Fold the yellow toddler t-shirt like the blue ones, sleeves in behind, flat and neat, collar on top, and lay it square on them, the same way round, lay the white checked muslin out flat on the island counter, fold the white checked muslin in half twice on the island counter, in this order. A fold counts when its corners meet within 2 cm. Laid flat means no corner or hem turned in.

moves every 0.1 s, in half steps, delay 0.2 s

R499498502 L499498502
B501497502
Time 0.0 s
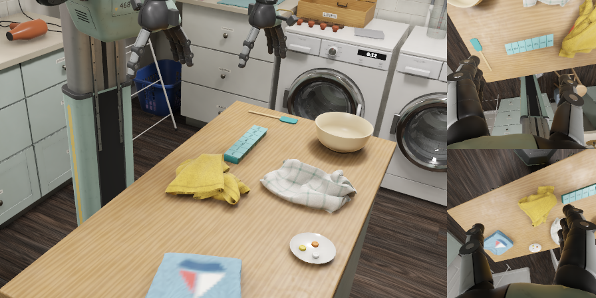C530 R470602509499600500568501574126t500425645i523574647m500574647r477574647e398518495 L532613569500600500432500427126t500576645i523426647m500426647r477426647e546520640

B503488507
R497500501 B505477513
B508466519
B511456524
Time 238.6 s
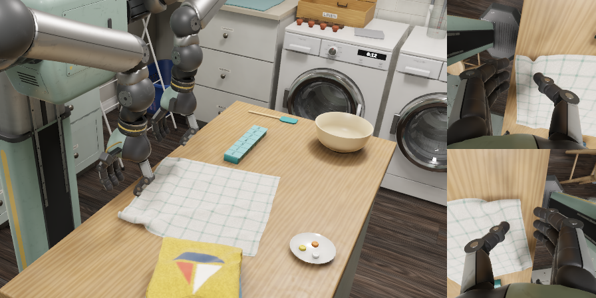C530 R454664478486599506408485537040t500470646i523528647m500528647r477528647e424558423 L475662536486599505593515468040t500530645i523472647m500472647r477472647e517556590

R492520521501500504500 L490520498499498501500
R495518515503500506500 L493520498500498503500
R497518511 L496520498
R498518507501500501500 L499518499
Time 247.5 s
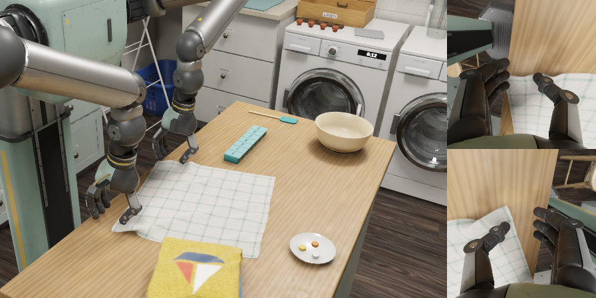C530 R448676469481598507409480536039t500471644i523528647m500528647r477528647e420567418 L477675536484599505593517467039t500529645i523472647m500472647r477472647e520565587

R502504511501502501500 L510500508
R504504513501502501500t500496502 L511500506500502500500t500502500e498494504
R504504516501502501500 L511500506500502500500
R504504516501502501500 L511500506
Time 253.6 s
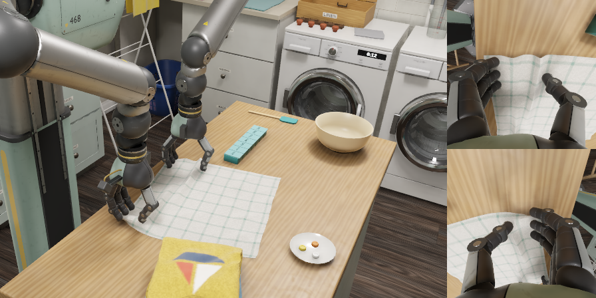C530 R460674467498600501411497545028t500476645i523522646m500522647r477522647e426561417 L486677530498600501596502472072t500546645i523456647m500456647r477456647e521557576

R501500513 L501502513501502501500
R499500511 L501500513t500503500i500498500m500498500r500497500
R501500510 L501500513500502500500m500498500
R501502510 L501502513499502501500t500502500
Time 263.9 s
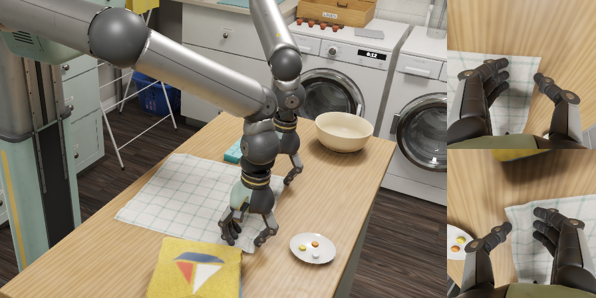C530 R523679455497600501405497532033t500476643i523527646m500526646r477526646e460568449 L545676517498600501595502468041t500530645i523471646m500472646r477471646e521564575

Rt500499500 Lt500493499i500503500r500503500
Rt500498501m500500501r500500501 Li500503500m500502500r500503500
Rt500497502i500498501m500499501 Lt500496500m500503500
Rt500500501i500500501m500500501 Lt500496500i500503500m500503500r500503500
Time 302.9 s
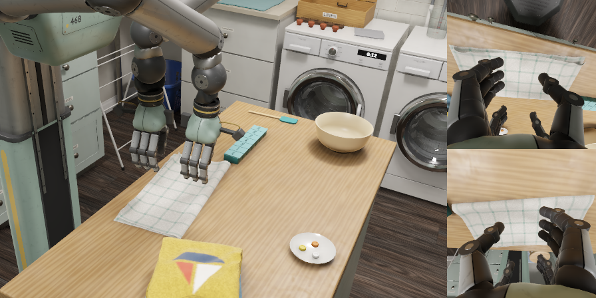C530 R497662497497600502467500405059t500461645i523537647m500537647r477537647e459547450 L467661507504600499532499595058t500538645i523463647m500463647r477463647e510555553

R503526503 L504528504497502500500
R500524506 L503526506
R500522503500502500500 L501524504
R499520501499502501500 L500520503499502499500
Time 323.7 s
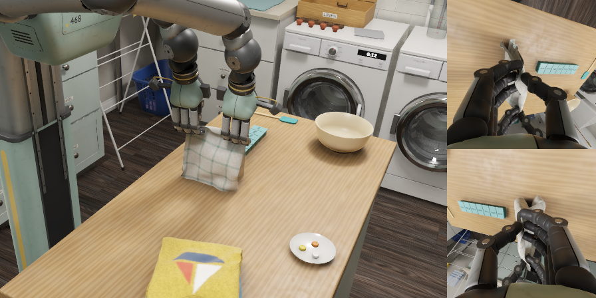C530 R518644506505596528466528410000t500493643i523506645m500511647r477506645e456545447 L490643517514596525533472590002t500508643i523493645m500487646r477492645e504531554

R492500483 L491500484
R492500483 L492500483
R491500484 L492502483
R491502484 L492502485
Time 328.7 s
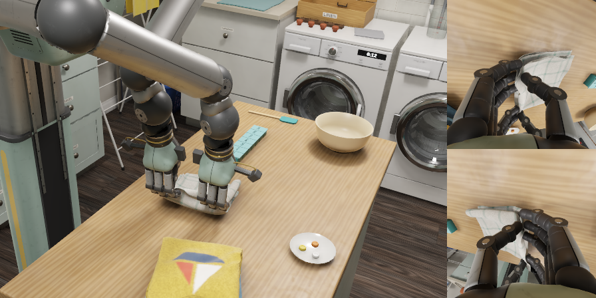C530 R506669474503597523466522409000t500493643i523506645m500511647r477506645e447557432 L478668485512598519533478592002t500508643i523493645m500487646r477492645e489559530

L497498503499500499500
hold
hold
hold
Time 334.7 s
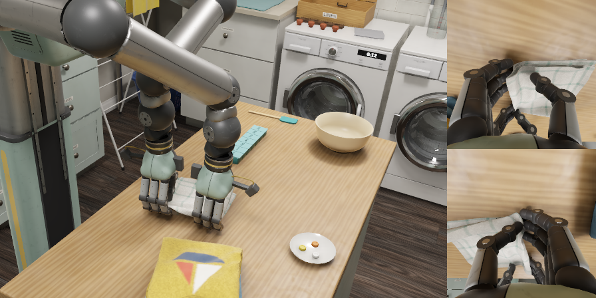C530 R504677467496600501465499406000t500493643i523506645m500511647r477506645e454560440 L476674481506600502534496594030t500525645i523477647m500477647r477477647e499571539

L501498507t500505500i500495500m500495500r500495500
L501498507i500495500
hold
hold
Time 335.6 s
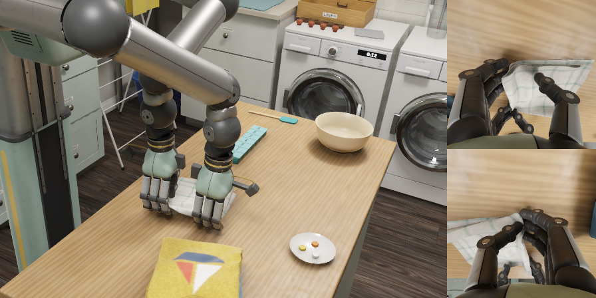C530 R504677467495600499465497406000t500493643i523506645m500511647r477506645e454560441 L476673481505600501534498594042t500530645i523471647m500471647r477471647e501571541

R496496498491500502500t500491502i500506502m500503500r500507501 L496500496494500503500t500497500i500502500m500501500r500501500
R497496500494500503500t500493502i500503501m500502500r500504501 L497498497494500503500t500494498i500504499m500503499r500503499
R499496499494500503500t500492501i500504500m500503500r500504500 L497498497494500503500t500499500i500501500m500501500r500501500
R497496497493500501500t500497500i500502500m500502500r500502500 L496500496496502501500t500496500i500502500m500502500r500502500
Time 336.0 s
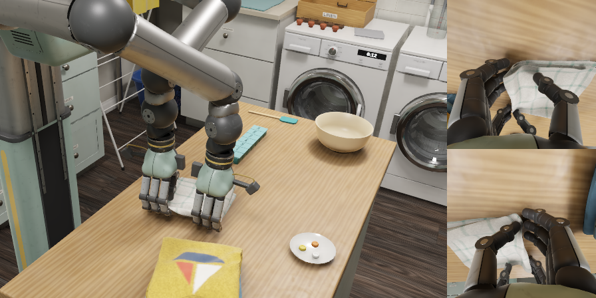C530 R503676466493600494465492407008t500487644i523512646m500512647r477512646e456559443 L476674480503600497534501594038t500528645i523473647m500473647r477473647e502572542

R496496498493500501500t500498500i500503500m500503500r500503500 L496500496493502501500t500500501i500501500m500501500r500500501
R496498498t500499500i500503500 L495500494493500501500t500499500r500501500
R497498497499500501500t500498500m500502500r500502500 L495498494494500503500t500496499i500503500m500503500r500503500
R496498496499500501500i500502500m500502500r500502500 L496498493493500504500t500499500i500502500
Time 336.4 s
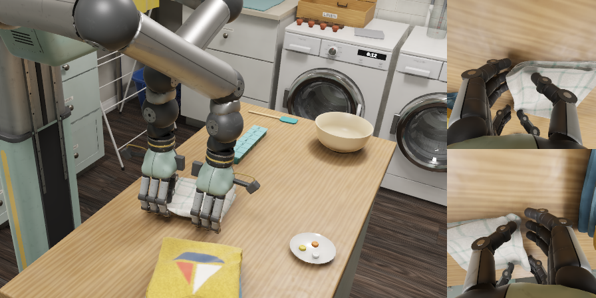C530 R503676465492599490466487407015t500483645i523515646m500515647r477515646e457558445 L475674478502600493535506594033t500525645i523475646m500475646r477474647e503573544

R496498496496500501500t500498500i500502500 L496500493491500502500t500498500i500501500m500501500r500501500
R497498497t500497500i500502500m500502500r500502500 L496500493493500501500t500500501i500501500m500501500r500501500
R496496498 L495498494493500501500t500499500
R496498498499500501500t500497500i500502500m500502500r500502500 L495498494491500502500t500496499i500503500m500503500r500503500
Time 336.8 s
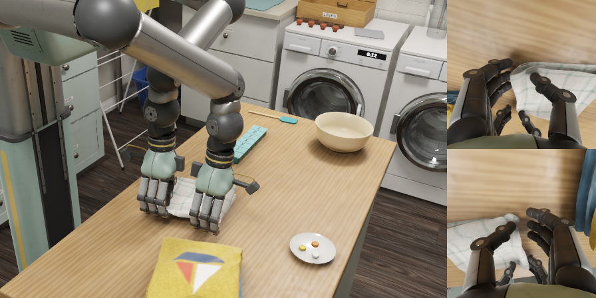C530 R502676463491599488466485407019t500481645i523517646m500517647r477517646e457558445 L474674476500599488535512593029t500523645i523477646m500477646r477477647e504574545

R497498497496500501500 L495500494493500504500t500499500i500502500
R497498497 L496500496493500504500t500497500i500501500m500501500r500501500
R497498497496500501500 L497500497494500503500t500500501r500501500
R497500497496500501500m500501500 L497500497496500501500t500498500i500501500m500501500r500502500e501498501
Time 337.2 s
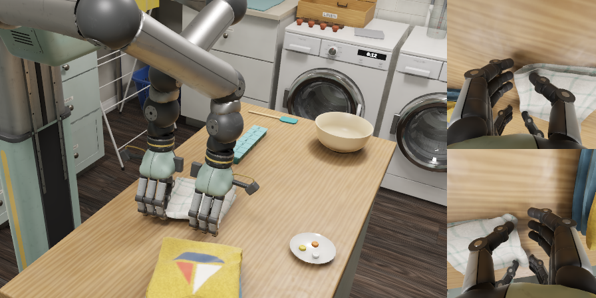C530 R502676462490599486466484407024t500478645i523519646m500519647r477519646e458558445 L473674474498598483534517592025t500522644i523479646m500479646r477479647e506575547

R496500498496500501500 L497502497496500501500t500501500i500500501r500501500
R496500498494500503500 L494502497496500501500
R497502497494500503500 L496504498496500501500
R497502497496500501500 L499504499494500503500i500501499
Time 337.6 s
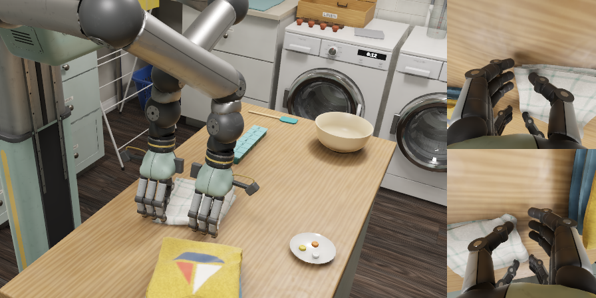C530 R501676461489598483466480408025t500478645i523519646m500520647r477519647e459558447 L473674473497598479534521592024t500521645i523479647m500480646r477480646e506575548

Rt500501500 L500502500496500501500i500501499
L499502501
R499498501 Lt500502501
hold
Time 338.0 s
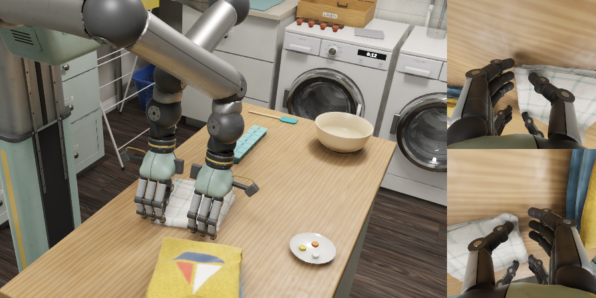C530 R501676460488597481466478409025t500478645i523519646m500520647r477519647e459558448 L473675472496597477534523591023t500521644i523480646m500480646r477480646e507575549

hold
hold
R499494501504500499500 L499498501506500497500t500503501i500499500m500499500r500499500
R499488499510500496500 L497494500512500495500t500504501i500498500m500498500r500498500
R499486499512500495500 L497490500514500495500
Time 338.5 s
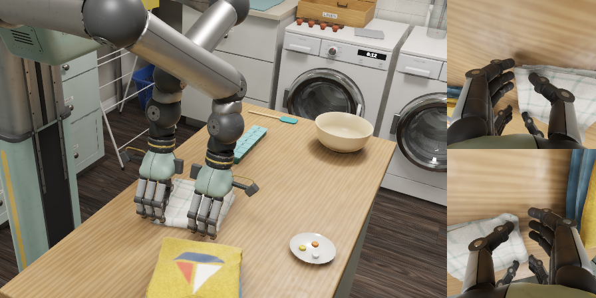C530 R501676460488598481466478408024t500478645i523519646m500520647r477519647e459558447 L473674472496597477534523591023t500521644i523480646m500480646r477480646e506575548

R497486500512500495500 L496488501516500494500t500504501
R499486501512500495500 L497488503516500494500t500501500i500499500r500499500
R499486501510500496500 L498490504514500495500t500501500i500498500m500498500r500498500
R500488503509502498500 L500492506510502499500t500502499i500497500m500497500r500497500
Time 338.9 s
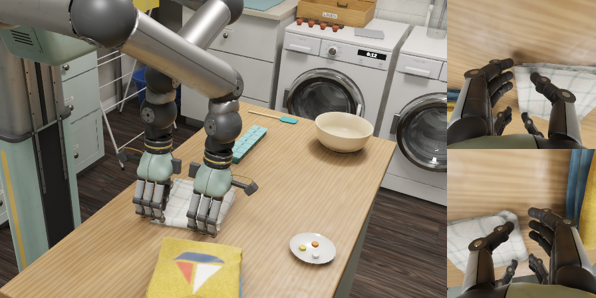C530 R501674460492599490466488407024t500479645i523519646m500520647r477519647e454556441 L472673472500599488535511593029t500525645i523479646m500478646r477478647e501572541

R501490504 L500496508506504500500t500501500i500498500m500498500r500498500
R500490506 L499496511503506500500t500504500i500496500m500496500r500496500
R501488507501500499500 L498496515503506503500t500502500i500498500m500498500r500498500
R501488507 L498496515503506503500t500505500i500495500m500495500r500495500
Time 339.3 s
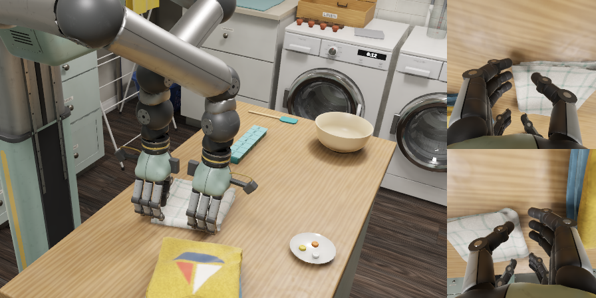C530 R502672460493600495465493407024t500479645i523519646m500520647r477519647e452555439 L473672473501600495537504593032t500526645i523476646m500476646r477476647e499571539

R503490506503500500500 L498498515503506503500t500501500i500499500m500499500r500499500
R504490507 L499498517503506503500t500504500i500496500m500496500r500496500
R504488507 L501496518503504503500t500502500i500499500m500499500r500499500
R504488510501498499500 L499496520504504502500t500505500i500495500m500495500r500495500
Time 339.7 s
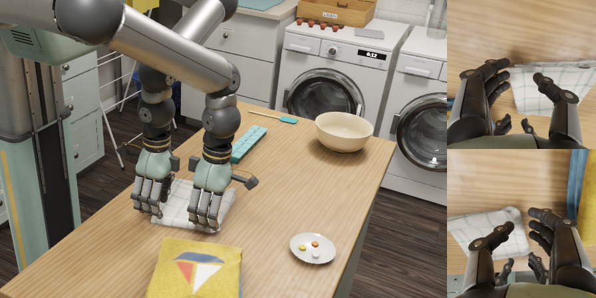C530 R502670461494600497464495407024t500479645i523519646m500520647r477519647e452554438 L472672476499600497541503591039t500529645i523472647m500472646r477472647e500571540

R505490512 L499496520504506502500t500501500i500499500m500499500r500499500
R505490512501500499500 L496498520503506503500t500504500i500496500m500496500r500496500
R506490513 L499498520503506503500t500502500i500499500m500499500r500499500
R508490515501500499500 L499498520t500505500i500495500m500495500r500495500
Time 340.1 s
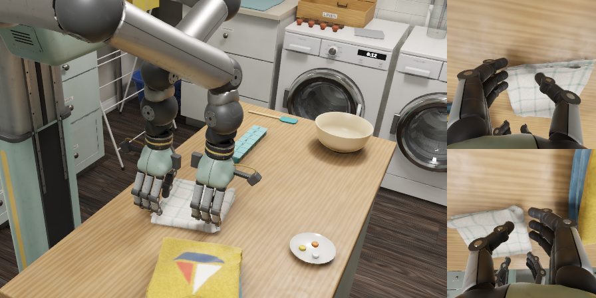C530 R504668463494600498465496406024t500479645i523519646m500520647r477519647e452553439 L472671480497600500545501589045t500532645i523469647m500469647r477469647e502570542

R508490515503500500500 L499498520503504500500t500501500i500499500m500499500r500499500
R508490515503500500500 L498498518504506502500t500504500i500496500m500496500r500496500
R508490515 L499498517503506503500t500502500i500499500m500499500r500499500
R508492515501500499500 L499498517503506503500t500505500i500495500m500495500r500495500
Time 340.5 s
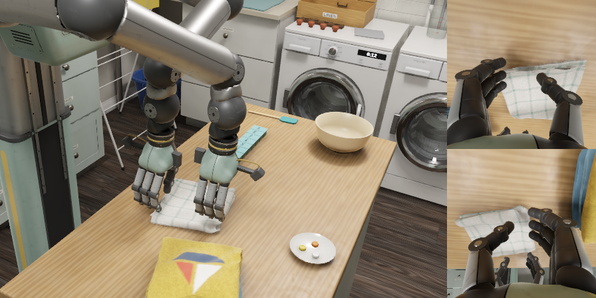C530 R506666465495600499465498406024t500479645i523519646m500520647r477519647e453553440 L472671484496600502548500588051t500535645i523466647m500466646r477466647e503570543

R511492517 L501498516503506503500t500502500i500499500m500499500r500499500
R511492517501500499500 L499498514503506503500t500504500i500496500m500496500r500496500e501492499
R511490517 L498498510504504502500t500502500i500498500m500499500r500499500
R509490519503500500500 L498498507504506502500t500505500i500495500m500495500r500495500
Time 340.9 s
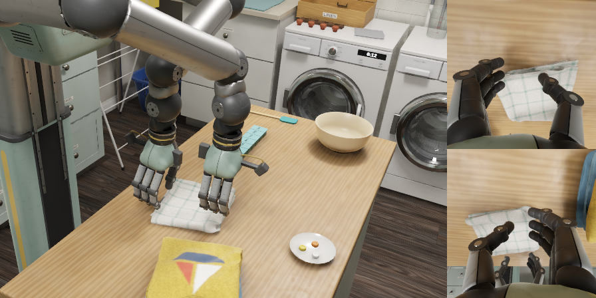C530 R508664468495600500465499406024t500479645i523519646m500520647r477519647e454552441 L472671487494600505552499585058t500539645i523463647m500463646r477463647e504569544

R509492516 L498498507503506503500t500507500i500493500m500493500r500493500
R507496510 Lt500510500i500490500m500490500r500490500
L500500503t500509500i500491500m500491500r500491500
L499504501
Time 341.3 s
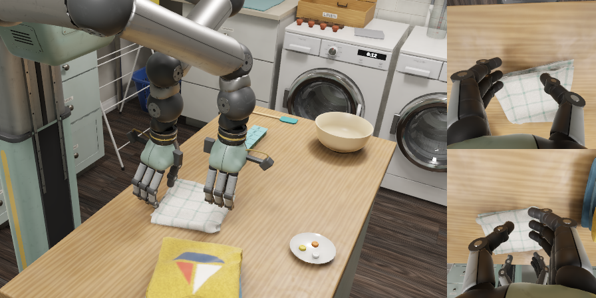C530 R511663471496600502465500406024t500479645i523519646m500520647r477519647e456552443 L472671488493599508555498583069t500544645i523457647m500457647r477457647e504569544

L499504501
L499504501
L498504504
L498504504
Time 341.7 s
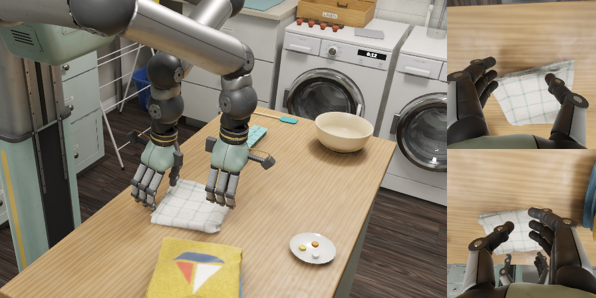C530 R511663472496600502465500406024t500479645i523519646m500520647r477519647e456552444 L472672488493599508555498583083t500551645i523450647m500450647r477450647e504569544

hold
hold
hold
L497498503500504500500t500501500
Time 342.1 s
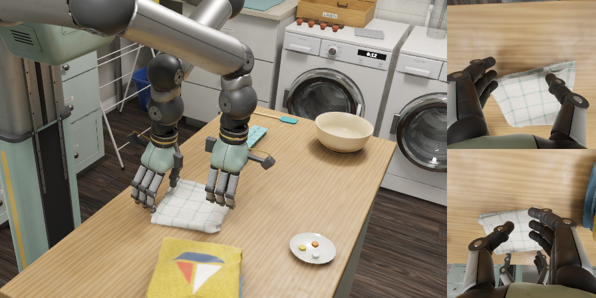C530 R511663472496600502465500406024t500479645i523519646m500520647r477519647e456552443 L472673488493599508555498583083t500551645i523450647m500450647r477450647e504570544

L494500503500506500500i500499500m500499500r500499500
L494500503500508500500
L496502501500508500500
L497502503501504499500
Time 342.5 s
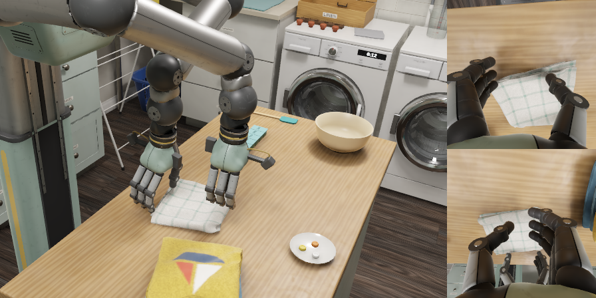C530 R511663472496600502465500406024t500479645i523519646m500520647r477519647e456552443 L472673488493599508559498581084t500552645i523450647m500450647r477450647e503570543

L497502503503502497500
L499502501503502497500
L499504501503500497500
L499506501503500497500
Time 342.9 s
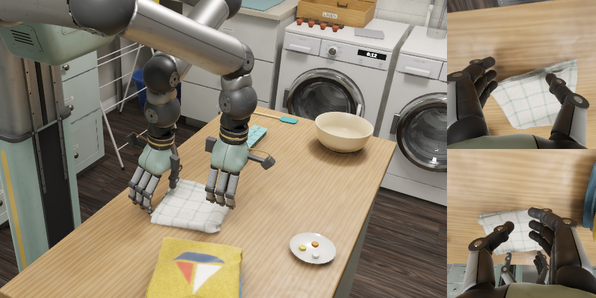C530 R511663471496600502465500406024t500479645i523519646m500520647r477519647e456552443 L471674488494599510561496579084t500552645i523449647m500450647r477450647e501570541

L499504501503500497500
L500502503
hold
hold
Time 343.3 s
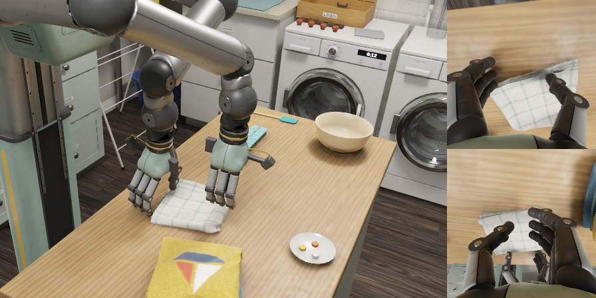C530 R511663471496600502465500406024t500479645i523519646m500520647r477519647e456552444 L471675488496599512560493579084t500552645i523449647m500450647r477449647e500571539

hold
hold
L498500504499500501500
L498502504497500503500
L500502503494500503500
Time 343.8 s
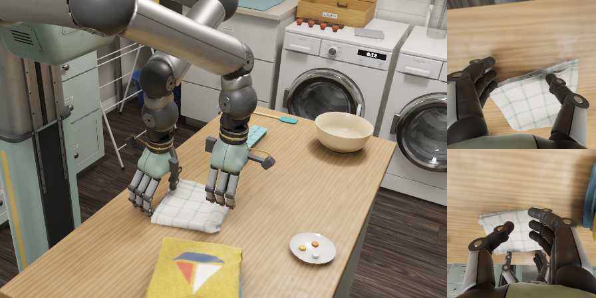C530 R511663471496600502465500406024t500479645i523519646m500520647r477519647e456552444 L471675488496599512561493579084t500552645i523449647m500450647r477449647e500571540

L500502503494500503500
L498502504496500504500
L498502504496498504500t500502500i500499500m500498500r500499500
L498502504t500503500i500498500r500497500
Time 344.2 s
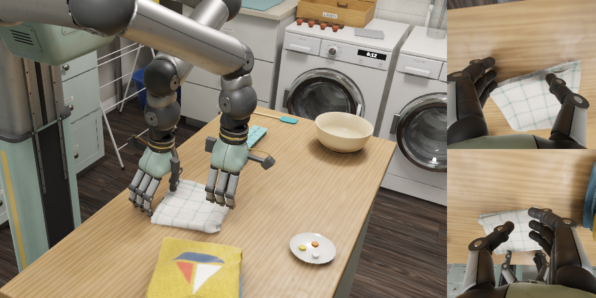C530 R511663472496600502465500406024t500479645i523519646m500520647r477519647e456552444 L472676488493599508561498580084t500552645i523449647m500450647r477449647e503571543

L500502506500498500500t500502500r500498500
L498500507500496500500t500505500i500497500m500497500r500495500
L498500507500496500500i500497500r500495500
L500500506t500505499r500497500
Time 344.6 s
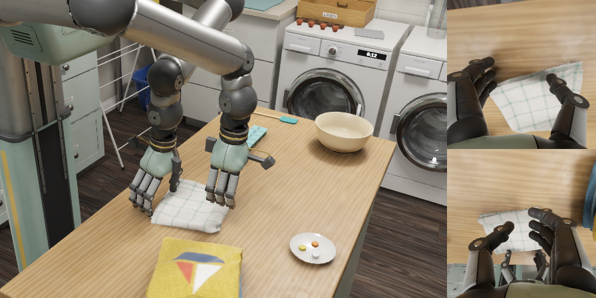C530 R511663472496600502465500406024t500479645i523519646m500520647r477519647e456552443 L471676488492599506559500581087t500553645i523448647m500448647r477448647e504572544

hold
Lt500503499
hold
Lr500501500
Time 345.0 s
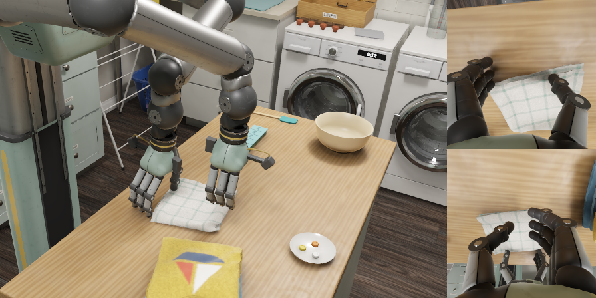C530 R511663472496600502465500406024t500479645i523519646m500520647r477519647e456552443 L472676489492599506558500581094t500557644i523446647m500446647r477444647e504572545

L500498503496500504500t500501500
L500494506494500508500
L500492506491500511500
L500494506490500509500t500498501i500501500m500501500r500502500
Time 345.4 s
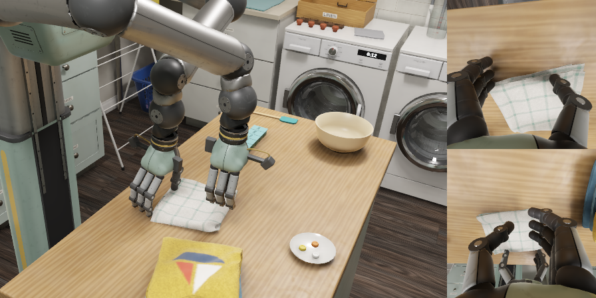C530 R511663471496600502465500406024t500479645i523519646m500520647r477519647e456552444 L472675489489599504558503581095t500558644i523446647m500446647r477445647e506572547

L500496506494500505500t500495501
L500496503498500504500t500491501i500503500m500504500r500503500
L498498504498502504500t500488501i500506501m500506501r500505501
L500500506t500501500i500501500m500501500r500501500
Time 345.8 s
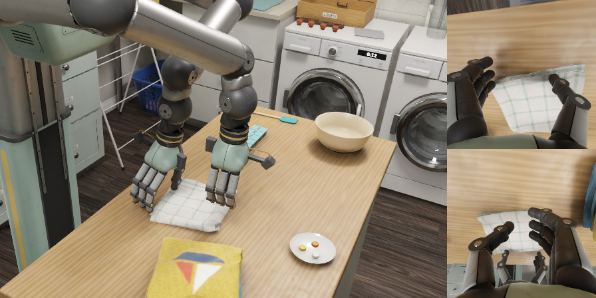C530 R511663472496600502465500406024t500479645i523519646m500520647r477519647e456552443 L472674489484599500558510581090t500555645i523447647m500447647r477447647e509573551

L503500506499502501500t500500499i500502500m500501500r500502500
L501498504500502503500t500502500m500501500
L501498507500502503500t500502500i500500499m500501500
L501500507498502504500t500498500i500503500m500503500r500504500
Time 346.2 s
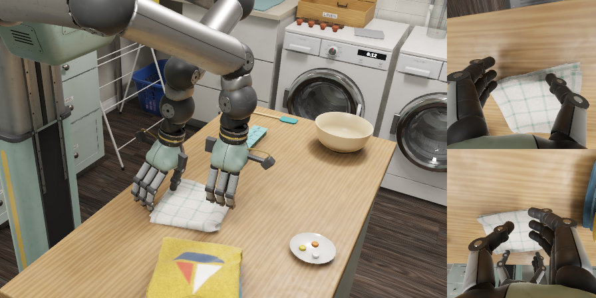C530 R511663472496600502465500406024t500479645i523519646m500520647r477519647e456552443 L472674490482598500559511580084t500551645i523450647m500450647r477449647e510573553

Lt500499500i500501500m500500499r500501500
L500498506t500495500i500502500m500502500r500502500
L500500503500502500500t500498500i500502500m500502500r500502500
L499500501501502499500r500501500
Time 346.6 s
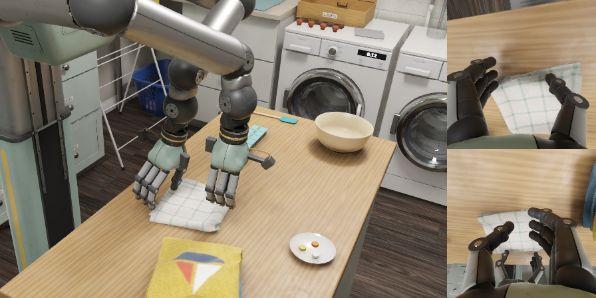C530 R511663472496600502465500406024t500479645i523519646m500520647r477519647e456552443 L473674491480598499560512579081t500550645i523451647m500451647r477451647e511573554

L497500500503500497500t500495500i500503500m500504500r500503500
L499502501503500497500t500501500i500501500m500500499r500500499
L499502501504500496500t500497500i500502500m500502500r500502500
L499502501506500495500t500501500i500499500m500499500r500499500
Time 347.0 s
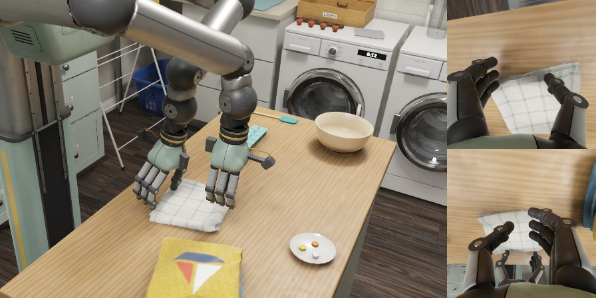C530 R511663472496600502465500406024t500479645i523519646m500520647r477519647e456552444 L473675491482598502560510579075t500548645i523454647m500455646r477453646e510573552

L497502500507500496500r500500501
L497502500509502495500i500499500
L499504501507502493500
L499504501506500495500
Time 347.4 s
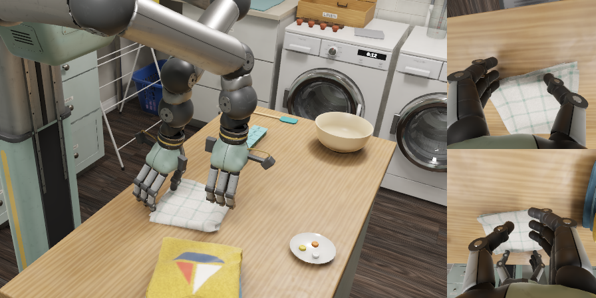C530 R511663472496600502465500406024t500479645i523519646m500520647r477519647e456552444 L472675491486599507561503579076t500548645i523453647m500454646r477453647e506572547

L498504504504500496500
Lr500499500
hold
hold
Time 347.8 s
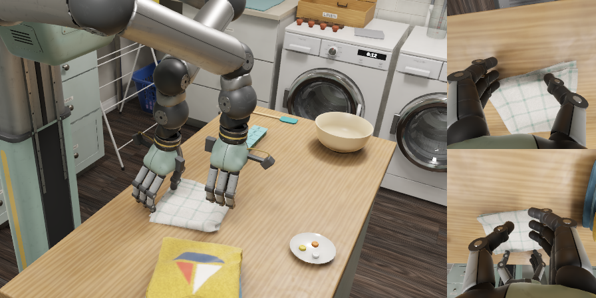C530 R511663472496600502465500406024t500479645i523519646m500520647r477519647e456552444 L472675490488599509561500579077t500548645i523453647m500454646r477453646e505572545

L498498504
L498490504500500500500
L497486503r500501500
L499484501497500500500
L500488503
